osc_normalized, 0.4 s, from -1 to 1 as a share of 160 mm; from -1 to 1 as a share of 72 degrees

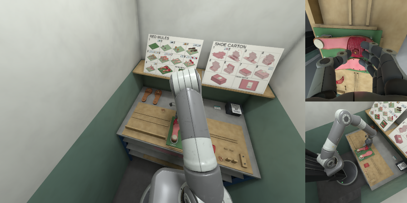R 593 28 902, -19 1 -98, 97 -18 -18, 31, tips 0 -26 175, 30 21 177, 0 28 179, -30 20 177. Base. Camera 19 169 1712, 67 10 -73, 15 -99 0

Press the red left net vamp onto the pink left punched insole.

[0.004, 0.002, -0.080, -0.007, -0.001, -0.001, 0.79, 0.000, 0.000, 0.000, 0.000, 0.000, 0.000, 0.000, 0.000, 0.000, 0.000, 0.000, 0.000, 0.000, 0.000, 0.000]
